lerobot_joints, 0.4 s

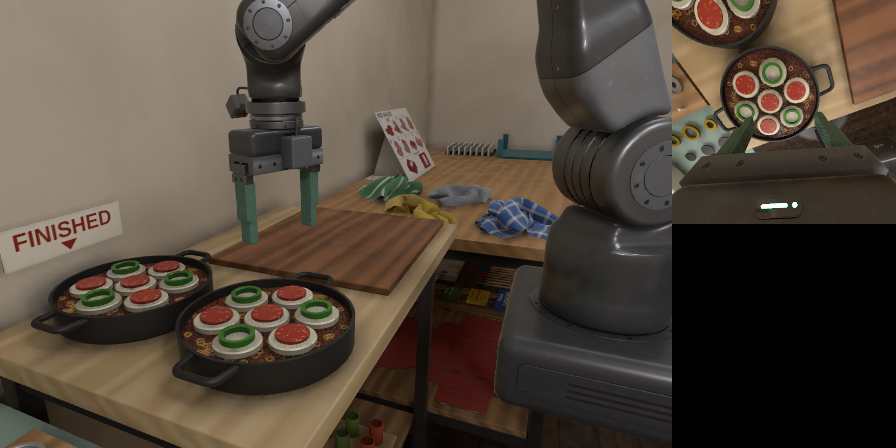R joints -30 26 101 0 52 48, 440 145 154, 0 0 -100, -30 -95 0, 87. Torso joints 508. Base. Camera 140 616 320, 41 -87 -29, -91 -42 -1
{"j1.pos": -30.0, "j2.pos": 26.2, "j3.pos": 101.4, "j4.pos": -0.1, "j5.pos": 52.2, "j6.pos": 47.7, "grip.pos": 79, "t1.pos": 508.2, "forward.pos": 0.0, "left.pos": 0.0, "turn_left.pos": 0.0}

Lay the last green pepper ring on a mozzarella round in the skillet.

{"j1.pos": -30.8, "j2.pos": 24.7, "j3.pos": 102.5, "j4.pos": 0.0, "j5.pos": 52.6, "j6.pos": 48.5, "grip.pos": 100, "t1.pos": 508.1, "forward.pos": -0.1, "left.pos": 0.1, "turn_left.pos": 0.0}
